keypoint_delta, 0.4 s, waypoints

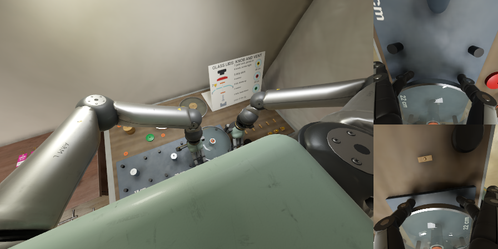R 255 688 310, -9 100 -2, 30 0 -95, 84, tips 0 -52 145, 23 99 132, 0 50 147, -23 100 131. L 45 689 243, 8 100 3, -34 -1 94, 90, tips 0 55 145, 23 -100 131, 0 -53 147, -23 -100 131. Base. Camera 732, 0 86 51, 100 0 0

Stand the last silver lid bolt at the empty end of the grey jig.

R500495500499499507503499494t500496499i500504497m500503500r500503497 L501494500500500494497500506t500495499i500497497m500504500r500498498 B500500500
